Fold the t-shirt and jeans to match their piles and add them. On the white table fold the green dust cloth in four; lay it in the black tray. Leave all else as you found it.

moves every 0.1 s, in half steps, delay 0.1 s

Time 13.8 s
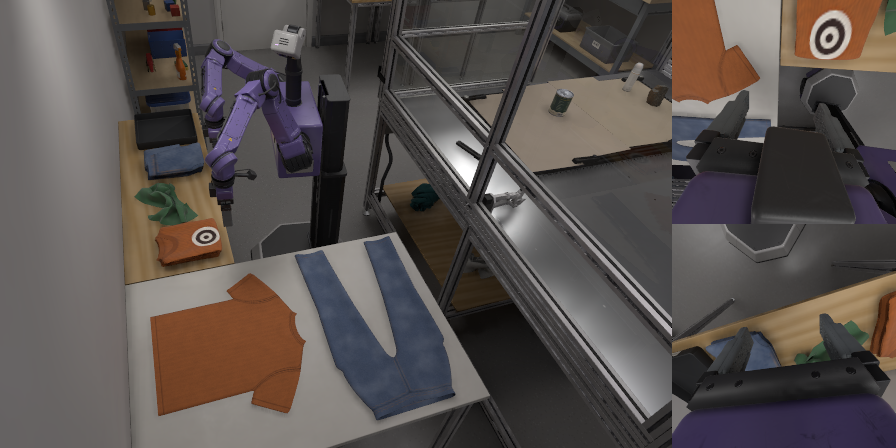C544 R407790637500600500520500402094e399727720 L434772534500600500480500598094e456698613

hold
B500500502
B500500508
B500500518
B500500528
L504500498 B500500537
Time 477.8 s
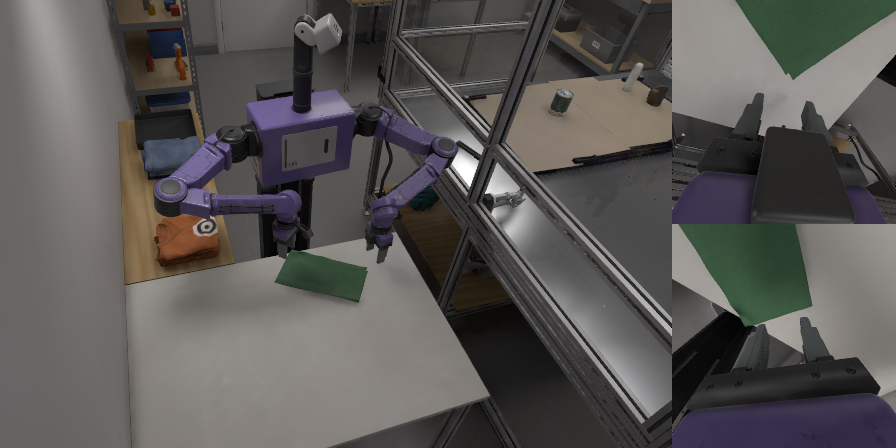C544 R485802521500600500453500412047e404735508 L559811532500600500447500585056e613742595

R545502448500540500500 L490512497502476501500e496510495
R547504452500540500500 L490510497500476500500
R546504457498540499500 L490510497500476500500
R549506459498540499503 L490510497500478500500
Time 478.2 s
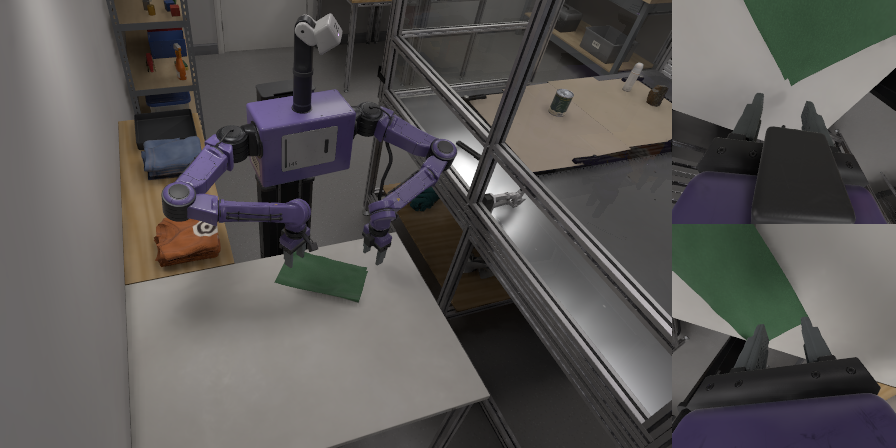C544 R493803513500600501434500425047e411736505 L557812531499600501436499577056e612744593

R550506462498540499500 L490510497499478502500
R550508465500540500500 L490512497500478503500
R551508468499540502500 L490512497502476501500
R553508472499540502500e551520490 L490512497502476501500
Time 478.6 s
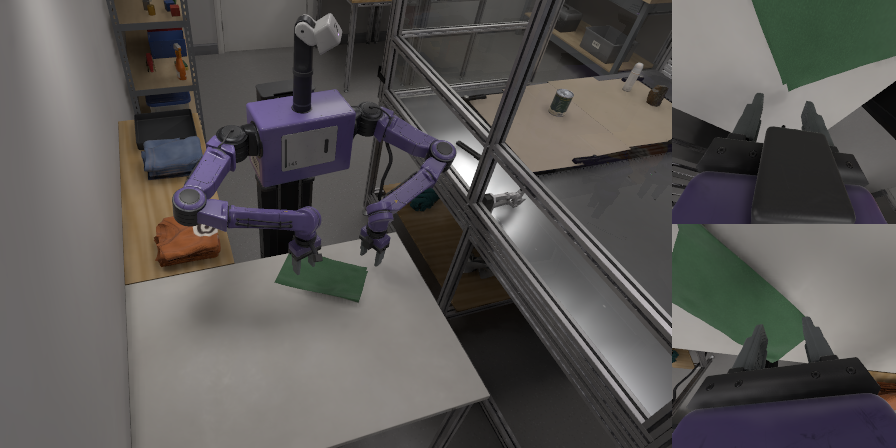C544 R501804506500600501418500442050e419738503 L556814531499600500426499567056e611744592

R553510474497540500500 L490510497500476500500
R556514477499540502500 L490510497500476500500
R560518479499540502500 L490510497500478500500e495510494
R563520481499538502500 L491510496502478501500
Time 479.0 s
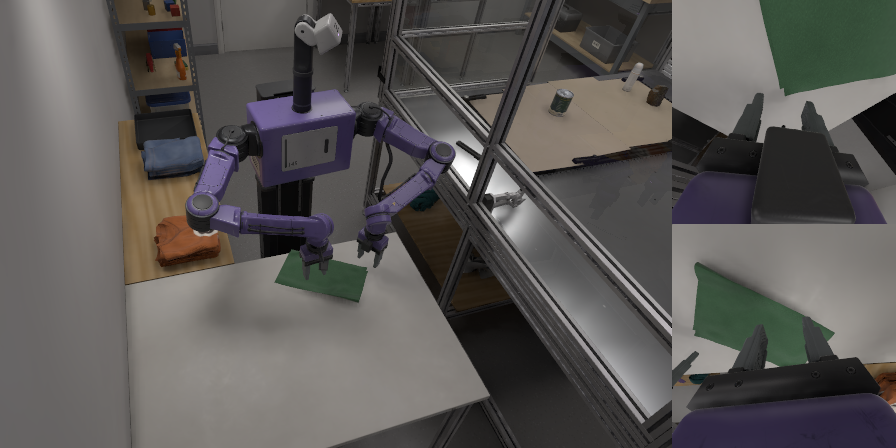C544 R510806502499600500407499463050e429741502 L554816530498600501417498556056e610744590

R566524484499538502500 L491512496500478503500
R568528485499538502500 L490510497500476503500
R570532489499540502500 L490510497500476500500
R573534491499540502500 L490510497500476500500
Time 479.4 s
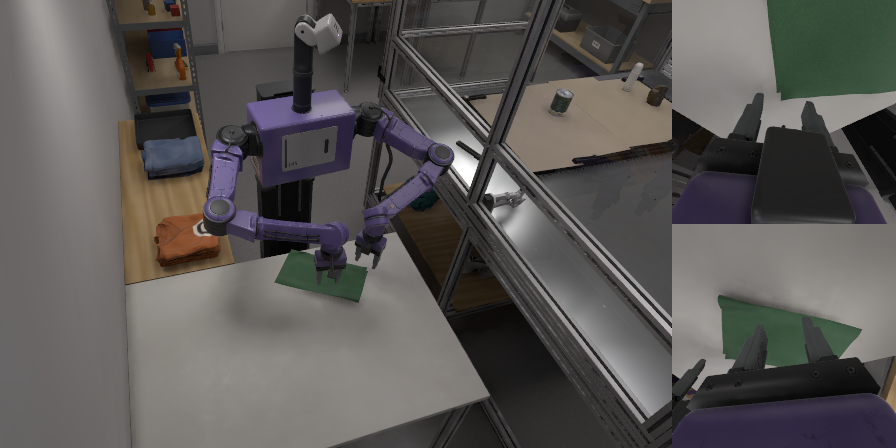C544 R521810499497600500401497485050e441745502 L552818530497600501411497545056e610746589

R574536494499540502500 L490510497500476500500
R577538496499540502503 L490512497502478501503
R579540500499540502500 L490510497502478501500
R576538501497538500500 L490510497502478501500
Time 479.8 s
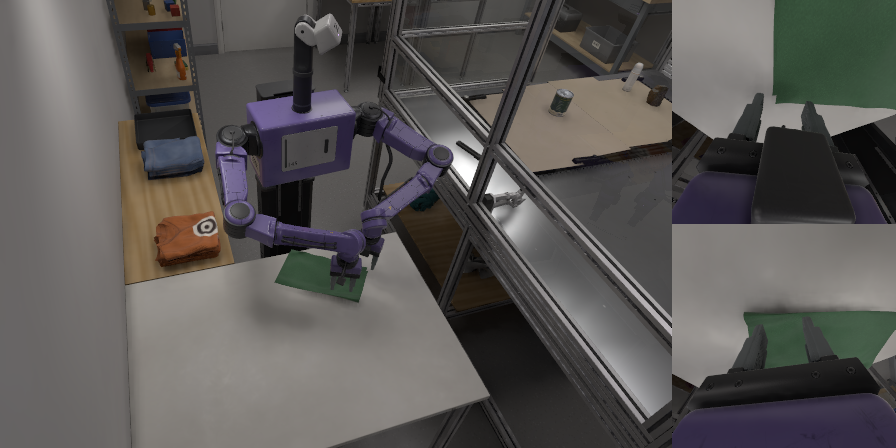C544 R534816498496600501401496509053e456750506 L551820529497600501405497532059e609746587

R555528503497526500500 Le497508498
L496504499
hold
hold
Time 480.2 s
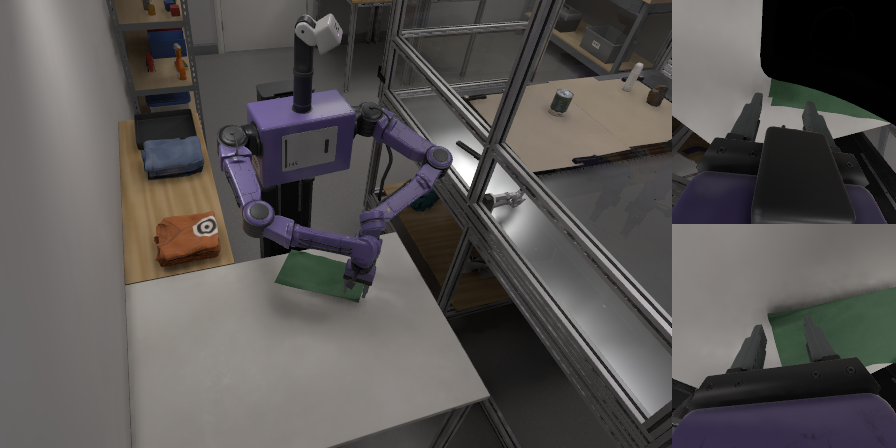C544 R543821498495600501403495523053e463752510 L550821529496600501403496524059e608747587

hold
hold
hold
R500508500 L500506500
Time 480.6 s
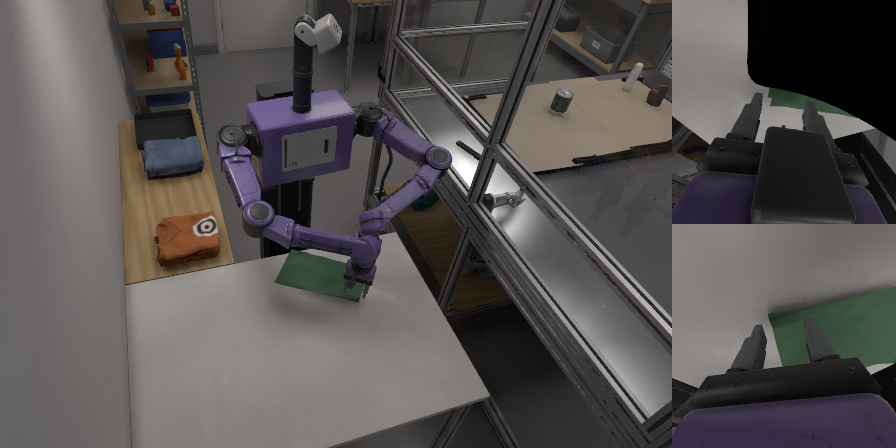C544 R543821498495600501403495523053e463752510 L549821529497600501403496524059e608747587

R500514500 L500514500
R500524500 L500522500
R500528500 L500528500
R500530500 L500530500
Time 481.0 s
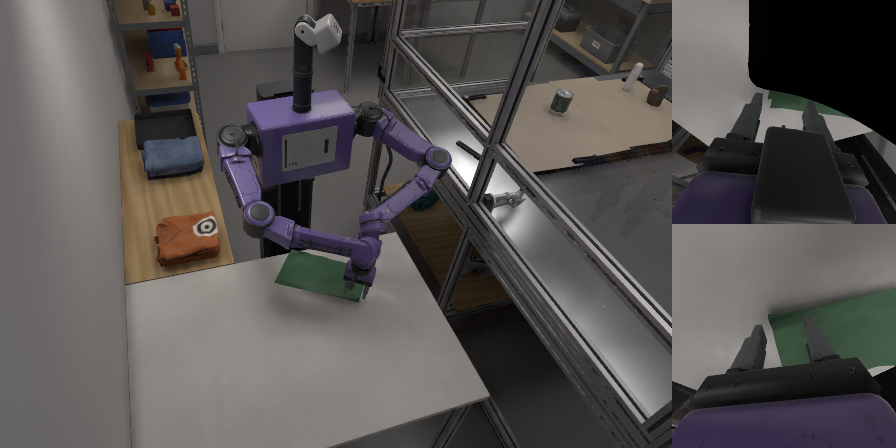C544 R543823499495600501403495523053e463753510 L549823529497600501403496524059e608748587

R500530500 L498530499
R500528500 L500526497
R500524500500500497500 L500522497
R500514500
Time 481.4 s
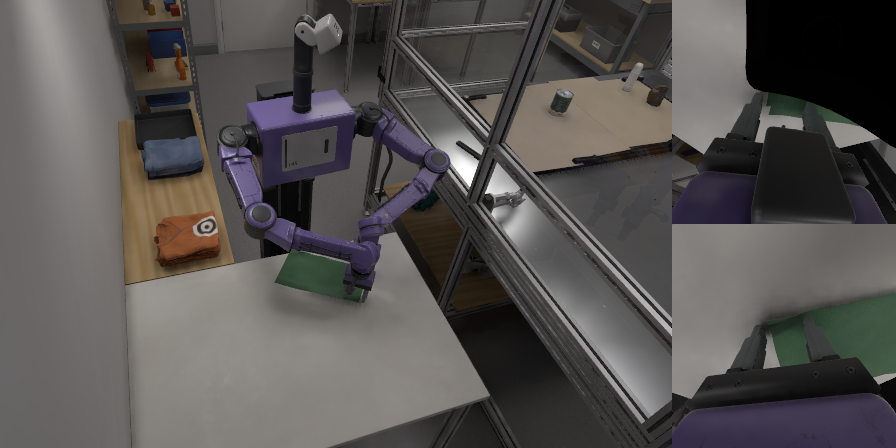C544 R543828498495600501403495523053e464756511 L549828528497600501403496524059e607750586

R500506500501500498494 L500508500499498502494
R497506500 L497506500
R494506501500500503496 L494506501500500503490
R492506501 L490506503e497510500
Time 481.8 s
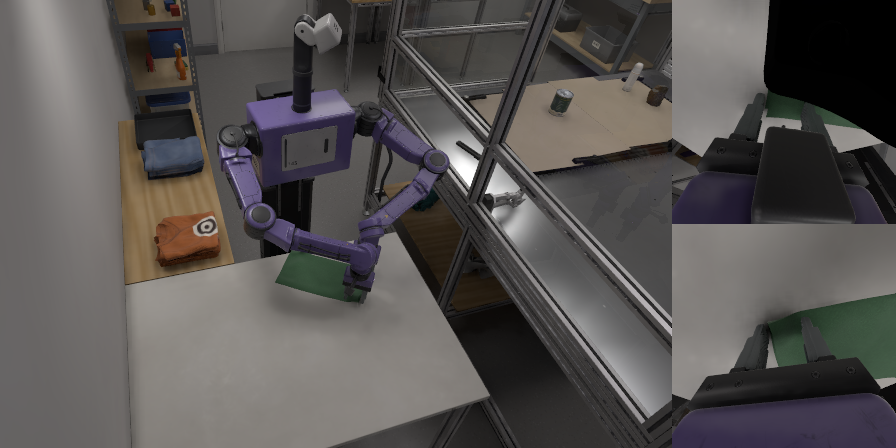C544 R543829498497600501403497523044e464756511 L550829528497600500403497523050e607750586

R489506502500500503493 L488506503500500503492e496510499
R489506502 L485506504e498512503
R489506502502500504495 L488506503500500503495
R489506502 L488506503
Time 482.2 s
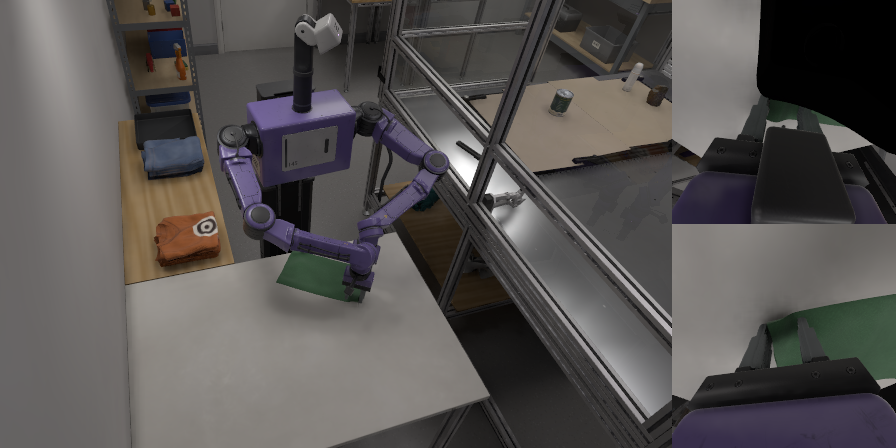C544 R542829499497600501403497523038e463756511 L549829528497600501403497524043e606751586

R487506501501500506495 L490506503500500503495
R487506501 L488506503502500504500
R487506501501500506494 L488506503502500504494
R487506501 L488506503
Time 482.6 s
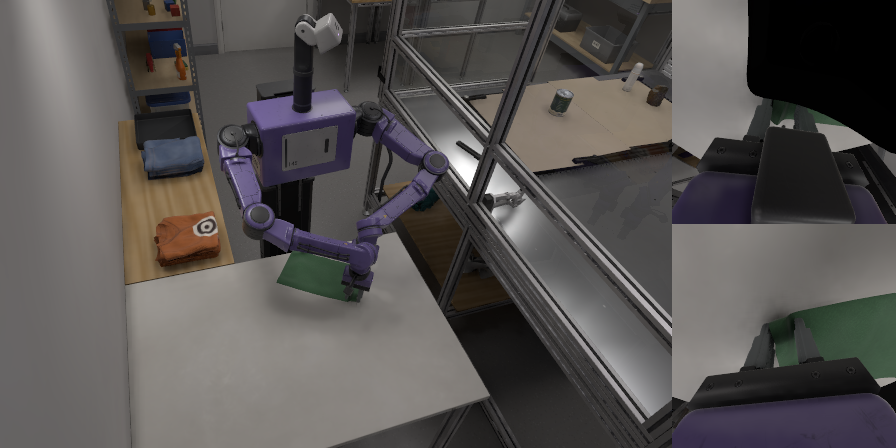C544 R541829499496600501403496523026e462756511 L548829529496600501403495524029e606751586

R486506502501500506494 L488506503502500504494
R486506502501500506500 L485506504501500506500
R487506501501500506495 L488506503501500506495
R487506501 L488506503
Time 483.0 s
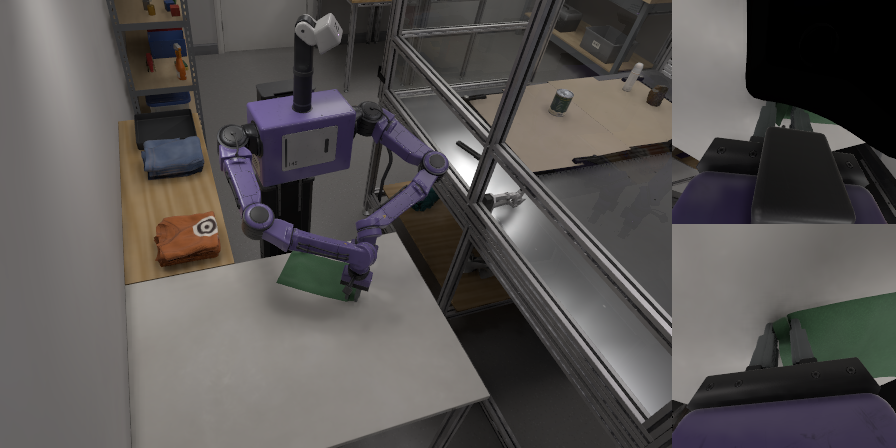C544 R540829499494600501403494523017e462756511 L546829529494600501403494524019e606751586

R487506501502500504494 L488506503502500504494
R484506501 L485506504
R487504501500500503493 L488506503502500501494
R487504501 L488504503
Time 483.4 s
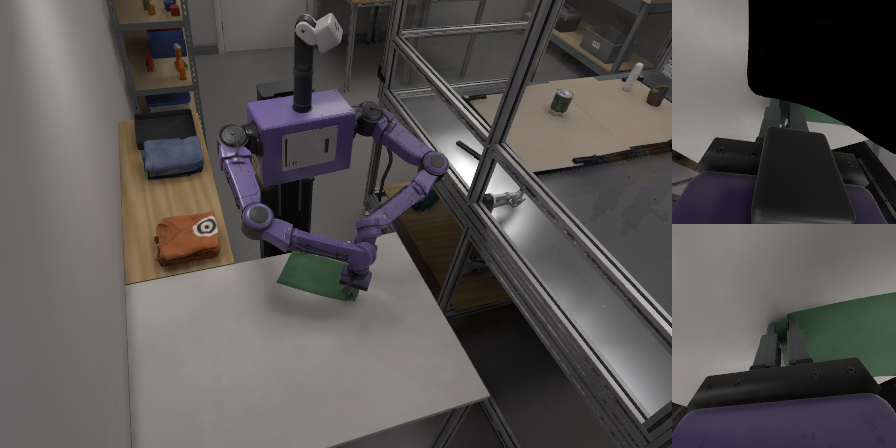C544 R539829500493600502403493523014e461756510 L545829529493600502403493524012e606752585

R490502500 L490502503500500500494
R490500500 L492502504
R490500500 L492500504
R490498500 L492500504
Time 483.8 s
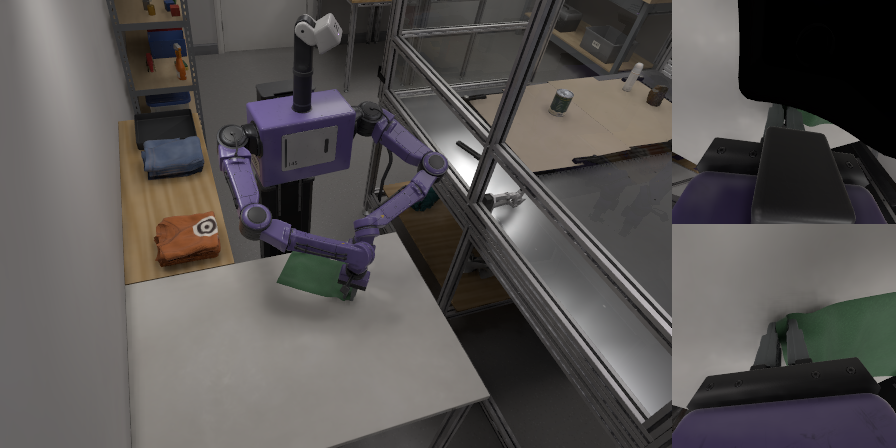C544 R538829500493600502403493523014e460755510 L544829529493600502403493524008e605751585

R493498500 L492498504
hold
R497498500 L497498500
L500500500502500501490
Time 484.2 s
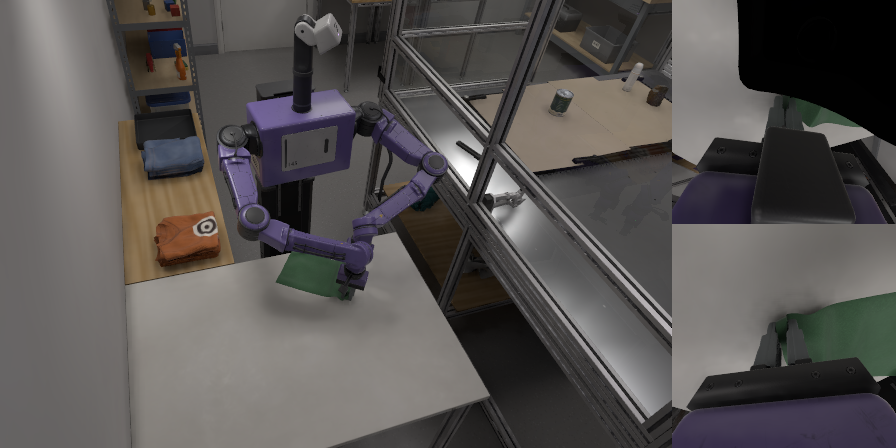C544 R536829500492600502403492523014e459755509 L542829530493600502403493524006e605751585

L500500500
hold
hold
hold
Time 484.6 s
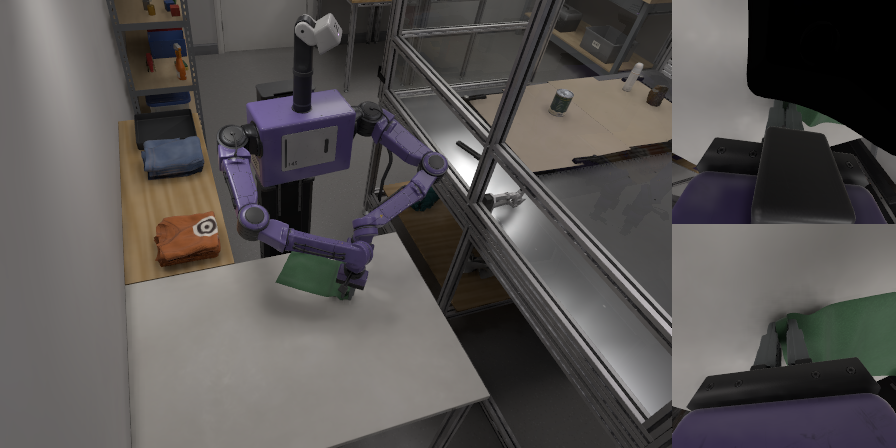C544 R536828500492600502403492523014e459755509 L542829530492600502403492524004e605751585

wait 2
R500492500 L499494502498500499500
R498486499500500497500 L497488500498500496500
R497478500499500494500 L496480502
R494476501499500494500 L493478503499500494500
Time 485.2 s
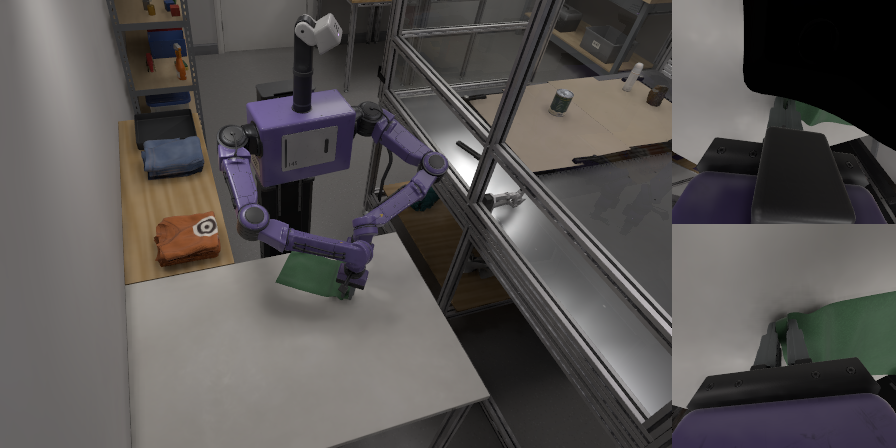C544 R536828500493600502403492523014e459755509 L542828530493600501403493524004e605751585

R492474501499500494500 L490474503499500494500e497488490
R492472501498500496500 L490474503499500494500e497488490
R489470502498500496500 L488470503499500494500e495490489
R485468504498500496500 L485468504
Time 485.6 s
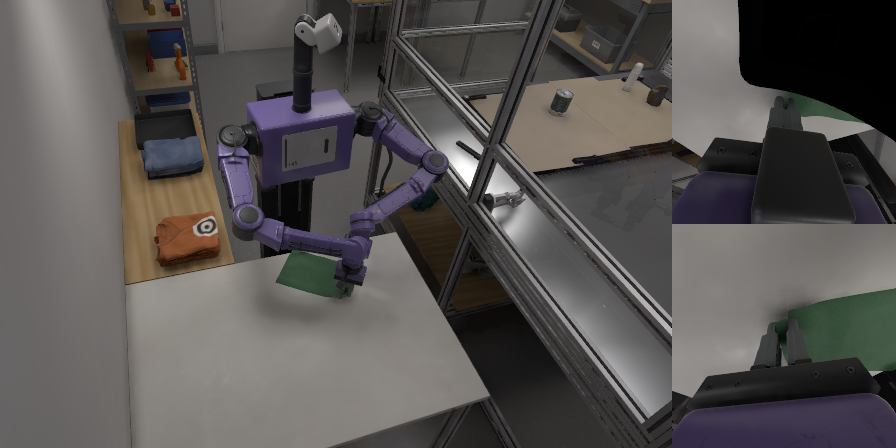C544 R535823500496600501403496523014e455753507 L541824530496600501403496524004e605749583

R479464505 L478466506501500496500
R473462507500500497500 L475464507
R467458508501500496500 L469460509499500494500
R465460507 L469460509
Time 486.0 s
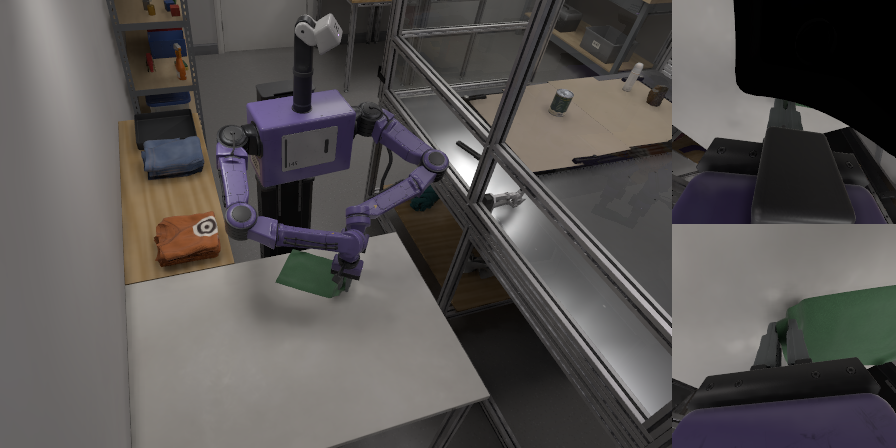C544 R531817501498600500403499523014e448750505 L537817531498600500403498524004e604745580

R474470506 L475470507
hold
R496496502500500500500
hold
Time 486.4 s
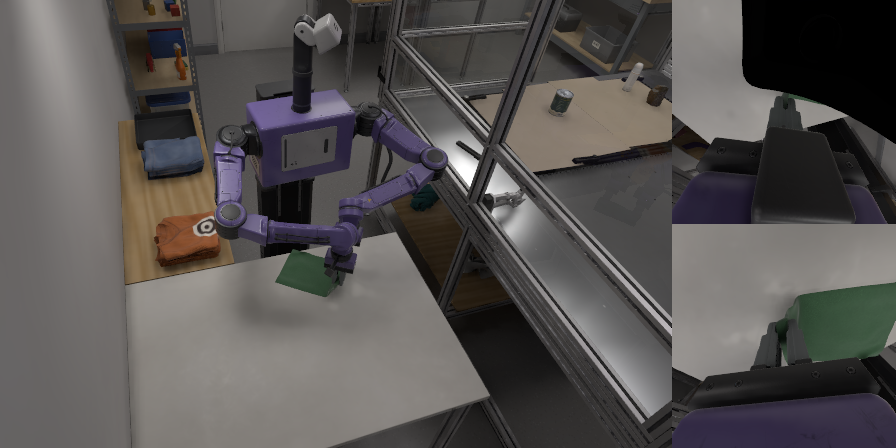C544 R527812502500600500403500523014e444748503 L533813532500600500403500524004e602742578

hold
R497498500 L497498500
R484488501 L486486502e496500495
R472474504500500503500 L475476504500500503500
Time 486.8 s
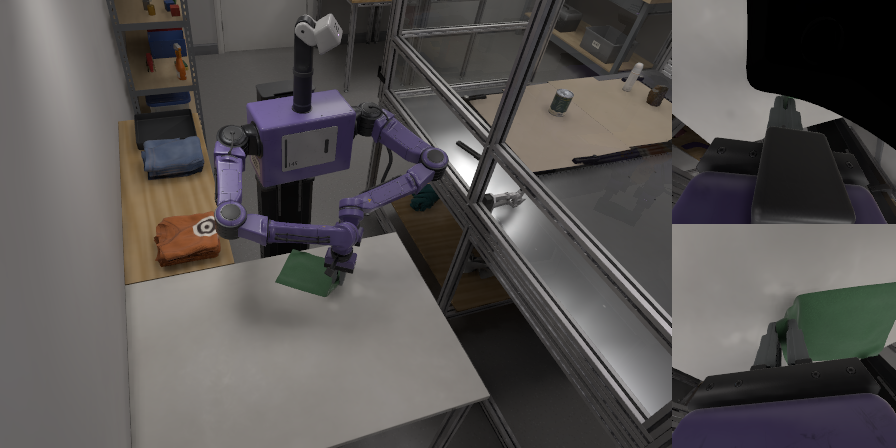C544 R527812502500600500403500523014e444749503 L534813532500600500403500524004e602742578

R462466505 L465468507
R455466507501500506500 L461470509502500504500
R455474507 L461476509502500504500
R454482509501500506500 L461484509502500504500
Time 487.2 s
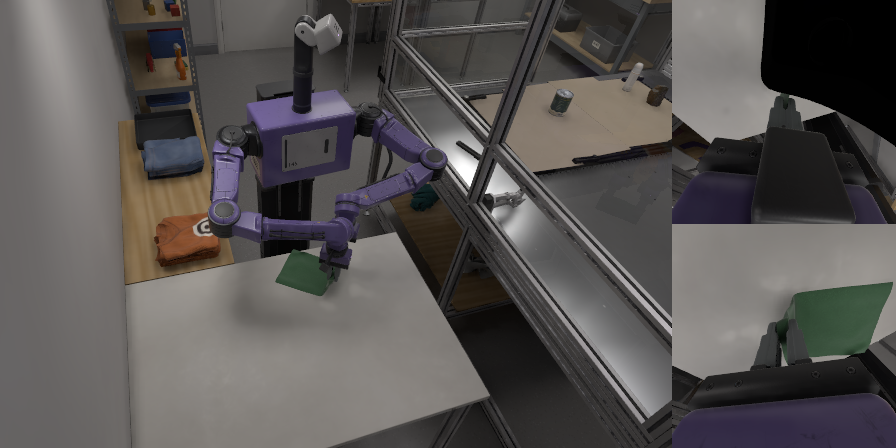C544 R521807503499600500403499523014e437745502 L528808533498600500403498524004e600740575

R457490508501500506500 L461492509501500506500
R456496510503500507500e470498501 L459496510503500507500e483508485
R455500512501500508500e472500502 L457500511503500507500e485512487
R453500510503500510500 L459502512503500507500e482516487
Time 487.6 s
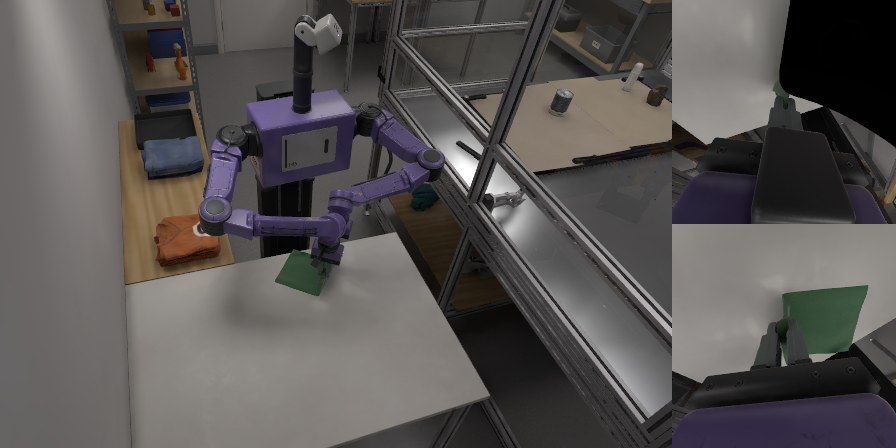C544 R514805505496600501403495523014e432744502 L521806534495600501403495523004e597740572

R455500512501500508500 L459502512501500508500
R455500512503500510500 L461504513501500508500
R456508513503500510500 L461510513503500510500
R457516511502500511500 L461518513503500510500
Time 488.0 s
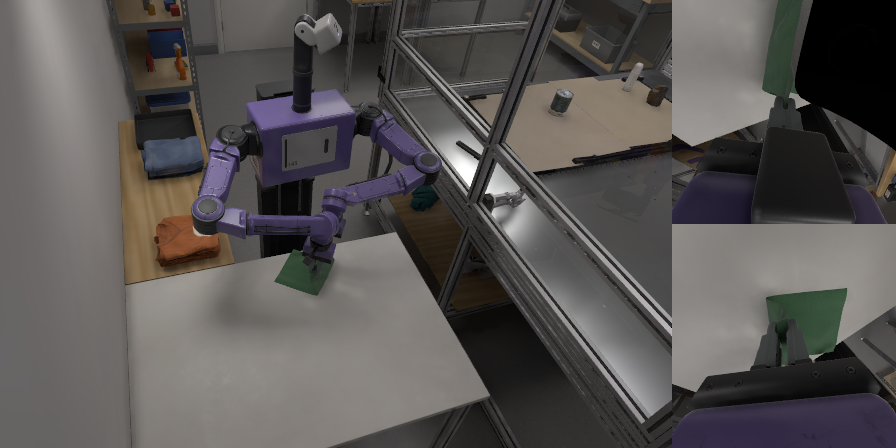C544 R506805507491600502403490523014e427743502 L514806536491600502403490524004e595742570

R459528512502500511500 L463528513503500512500
R460536511503500512500 L463536513503500512500
R460540511503500512500 L467540511503500512500e490542503
R463540510503500512500 L469542512503500512500e489544505
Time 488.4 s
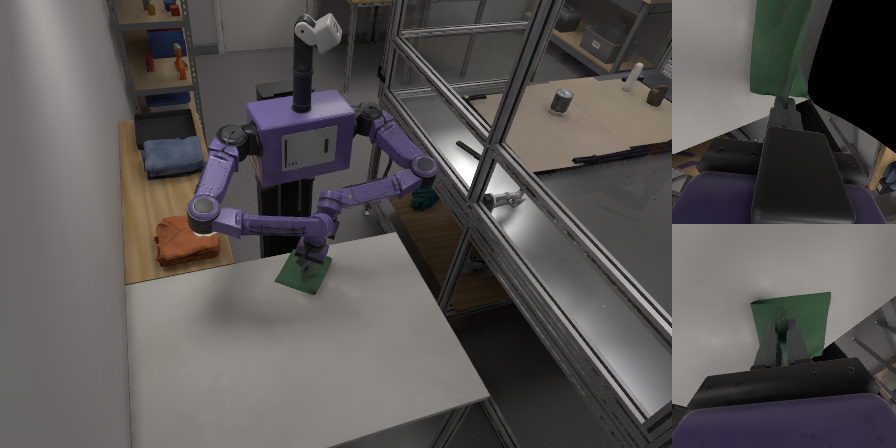C544 R499810509484599504404484523014e424744503 L508811538484599504404484523004e593747569

R466538510502500511500 L471538509502500511500e491540506
R470534508501500508500 L473534510501500508500e492530504
R473530507501500508500 L476530510501500508500e490526503
R474528506501500508500 L477528508501500508500e494526505
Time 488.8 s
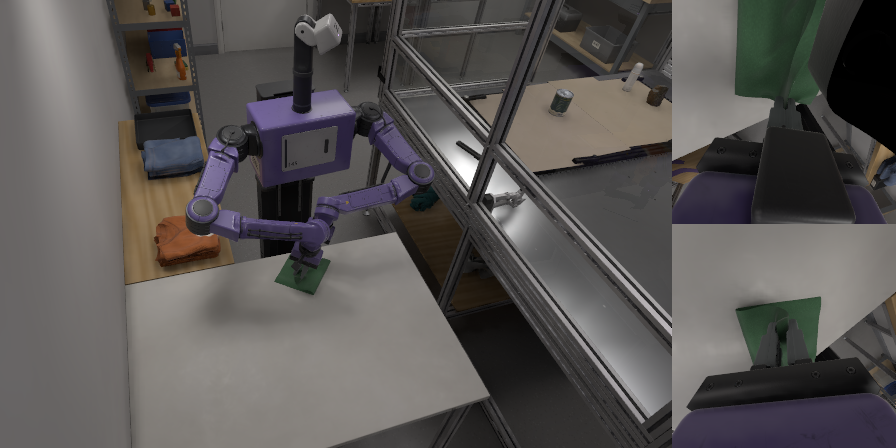C544 R493816511478597505405478523014e423746504 L503817540478597505405478523004e591753570

R476524505501500508500 L480526508501500508500e494524505
R480522503503500507500 L484524505503500507500e494524505
R488514503 L489516505
R494508501500500503500
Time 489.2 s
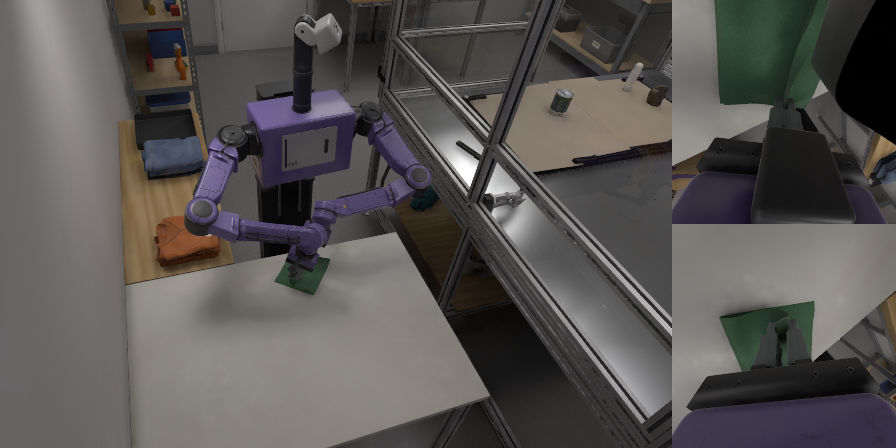C544 R490820512474596506406473523014e422747504 L499821541474596506406473523004e590757571

hold
hold
hold
R493508500500500503500 L496508502500500503500
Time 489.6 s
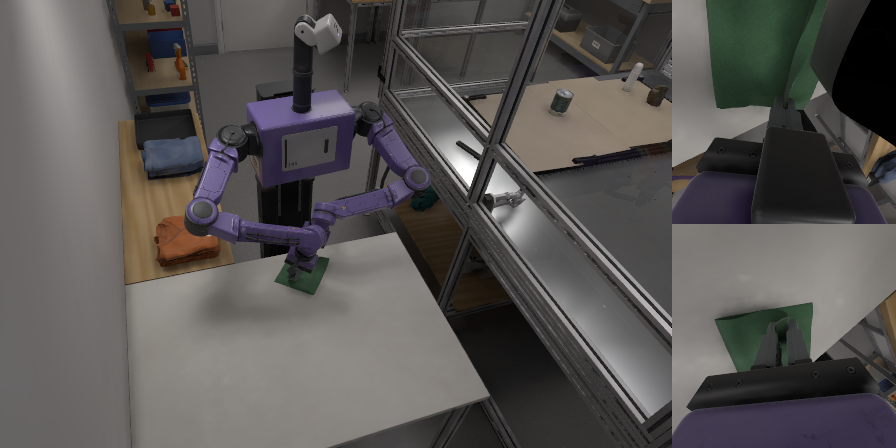C544 R489821512473596507407472523014e423747504 L499822541474596506407473523004e589757571

R486516502501500506500 L489514505501500506500
R480522503501500508500 L485520507501500508500
R480522503501500508500 L485520507503500510500
R483520503501500508500 L488518506503500510500
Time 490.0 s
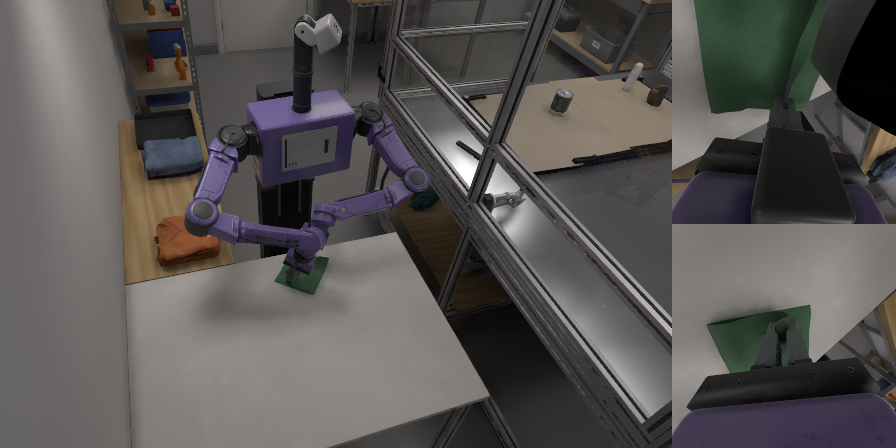C544 R487824512470595507408469523014e423748504 L497824541470595507408469523004e589760571

R486518502501500508500 L488516506503500510500
R486516502501498508500 L491514506501500508500
R489514502501498508510 L492512504503500507510
R490506500501500506504 L494506505
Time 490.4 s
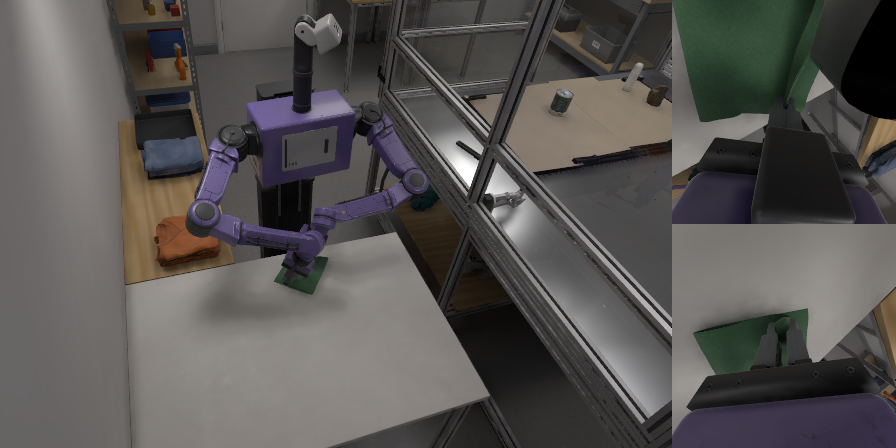C544 R484826513466594508409465522014e423749504 L495826542465593508409464522004e589762572

R493500500500500503508 L492500504502500504514
R490496503 L488496503e494508501
R488494503500500500517 L486498502500500500513
R485494504 L483496503
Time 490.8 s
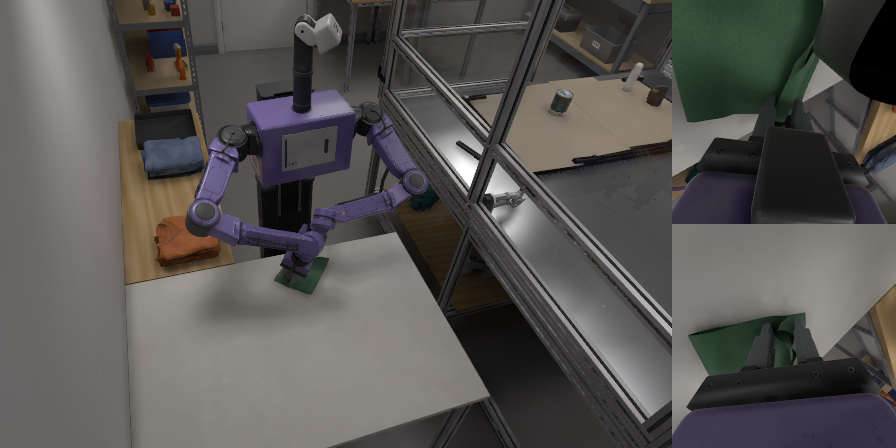C544 R483826513464593508410463522042e423748504 L493826543463593509410462522038e588763573

R483498503502500501512 L485498504500500500512
R485494504 L485496504
R485496504502500501510 L485498504500500500510
R485494504 L485496504
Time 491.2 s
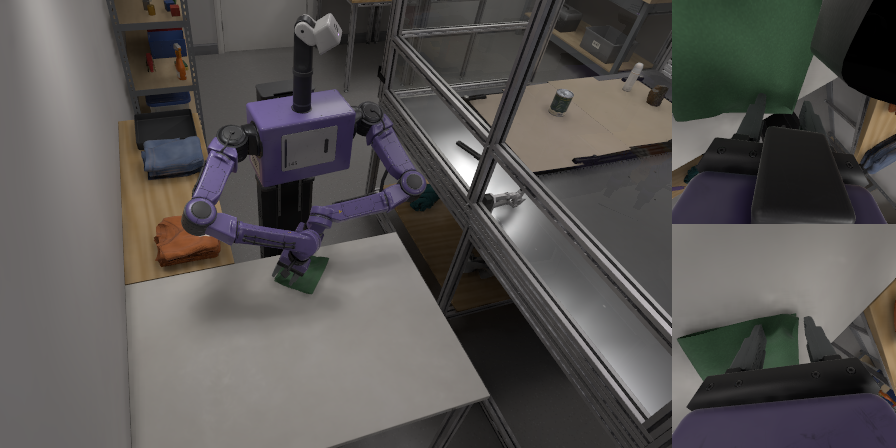C544 R480825514464593509410463522064e420747504 L490825544464593509410463522059e586763571

R485498504 L488498503
L492498501
hold
R500498500
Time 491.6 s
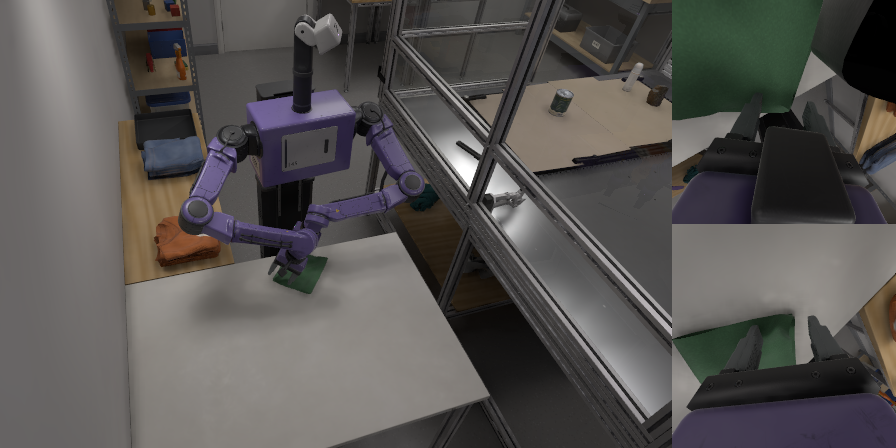C544 R478824514464593509410463522064e418747505 L488825544464593509410463522060e585762570

hold
hold
R500468500498498499500 L500472500e504490498
R500440500500496497497 L500444500e509474491
R505428496499486492500 L506426502498498496500e511458485
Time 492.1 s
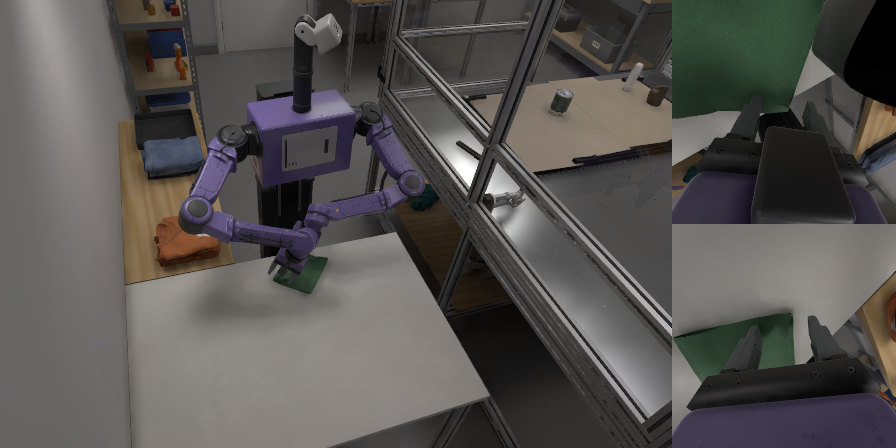C544 R478820514464593508409463521061e418745504 L488821544464593509410463522060e586761570

R509440494499476487500 L515430503497498490500e510450483
R515454486500468483500 L531436505498496486500e517444487
R521462481500466480500 L546442508497498483500e524444495
R525468479500466480500 L562446510497496483500e535440506
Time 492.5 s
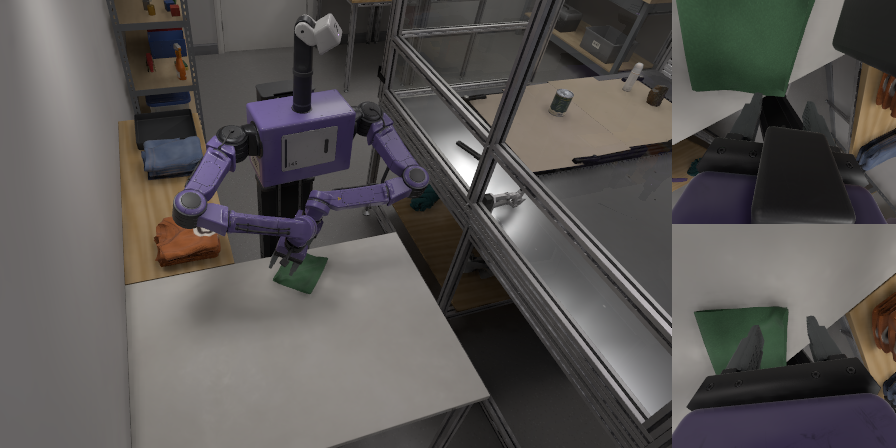C544 R480811512472596503404472506061e414740505 L492810545470595507407469521060e589752568

R527474480500464480497 L572448513497498483500e543444516
R525480483498464482500 L581450514497496483500e550444526
R521486488498464482500 L585452515497498483500e553446533
R519492494502464484500 L587454513497498483500e552446538
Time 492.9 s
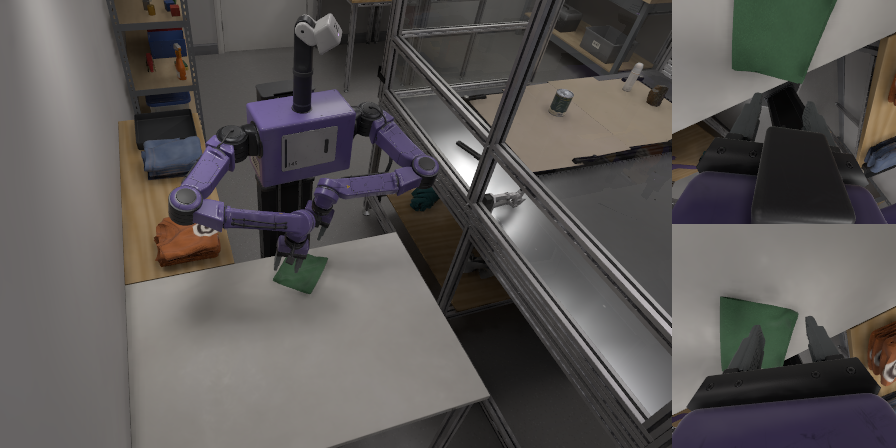C544 R484807509483598498403483486058e412738505 L505801547479598504404478520060e596743572

R514498501504464488500 L584456514497498483500e546450538
R512500504506462492500 L579458513498496486500e541454542
R509502504505462494500e493504503 L576458511498494489500e542458548
R510502503505460494500e496502502 L573458511500492493500e542464550
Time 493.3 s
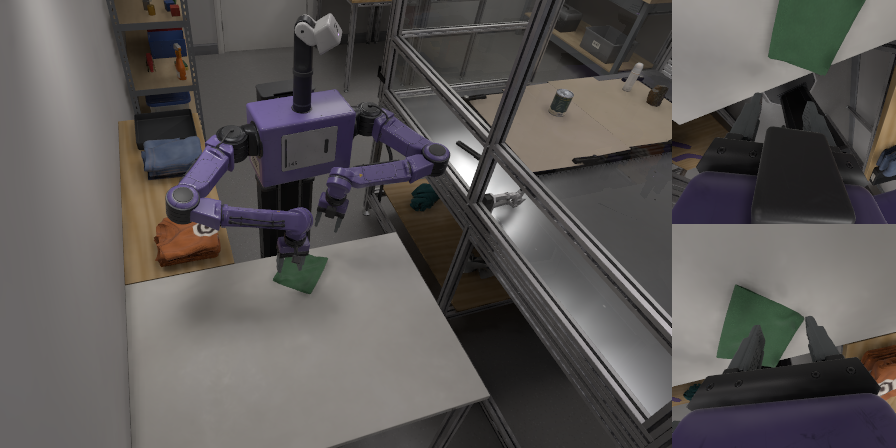C544 R487807509489599497406489467058e410737506 L517794549486599502403486519060e602737577

R510504503505460494497e496508502 L573460511500492493500e541468557
R510502503505460494500e497498500 L572458510500492493500e539468558
R509504504506462495500 L575458510500492493500e534468562
R509506504507462493500 L573460511500492493500e533474563
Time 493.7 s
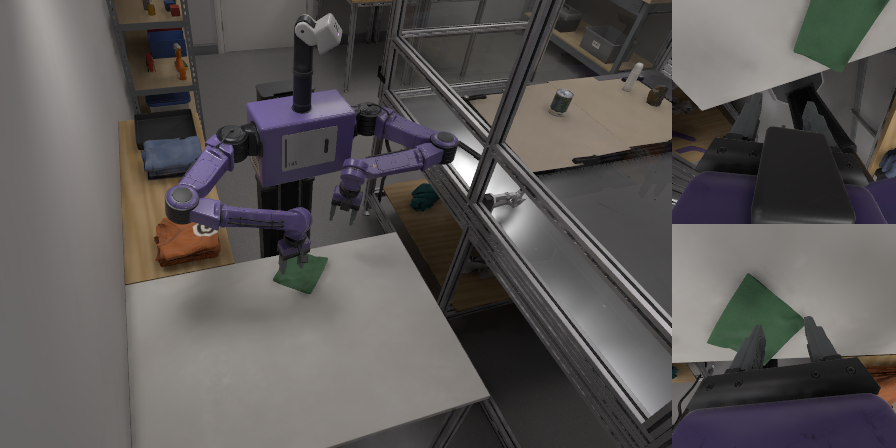C544 R488808510493600498418494444055e410738506 L531786551490600501401490514060e611729589

R509508504507462493500 L575460510500494493500
R509510504506460492500 L575460510500494493500
R509514504505460494500 L576464511500492493500
R508516503505460494500 L576464511500492493500
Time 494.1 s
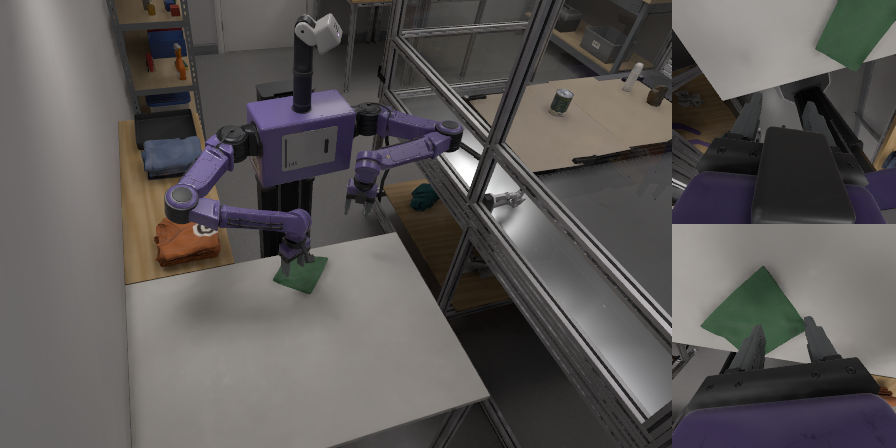C544 R490809511497600501433499426055e409738506 L544780553494600500401494510060e616725601

R508518503505462494500 L577464509500492493500e520490568
R506522505505462494500 L577466509499494494500e515498568
R506524505505462494500 L579468510499492494500
R508528503505460494500 L579468510500492493500
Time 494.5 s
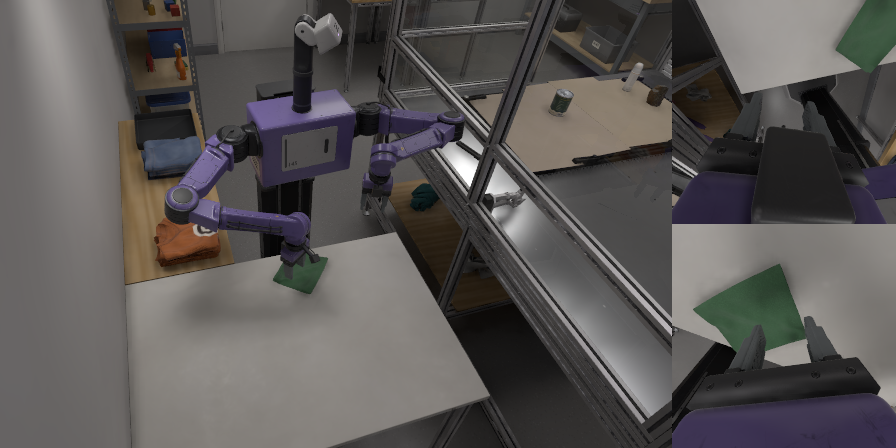C544 R491812511500600503449503414055e409738506 L555774554497600500400497506060e618724610

R506530502505462494500 L575470510500492493500
R503522502505474496500 L554480507
hold
R500502500501496498500
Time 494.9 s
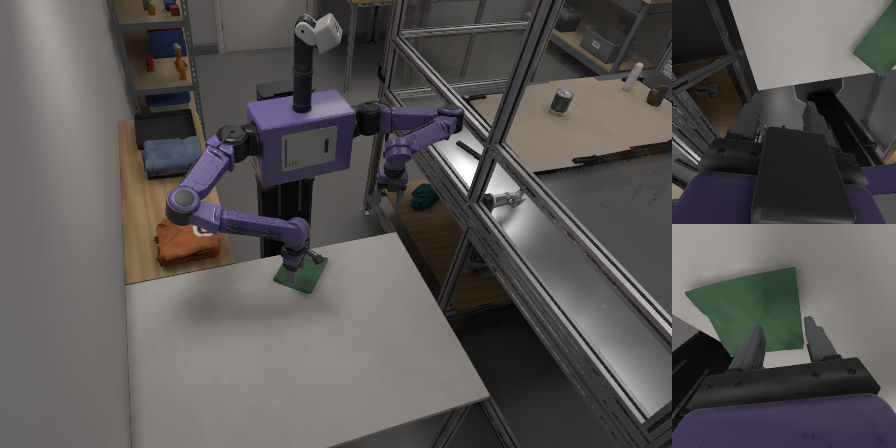C544 R492817512502600506467507406055e410740506 L567770556500600499400500502060e620723620

R500500500
hold
R500502500
R500508500
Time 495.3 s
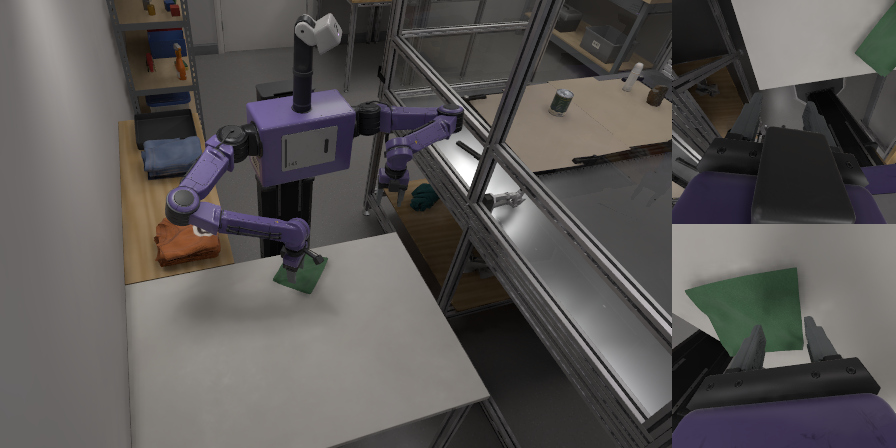C544 R492817512503600507468507406055e410740506 L567770556500600500400500502060e620723621

R500516500
R498522499
R497528500
R497532500
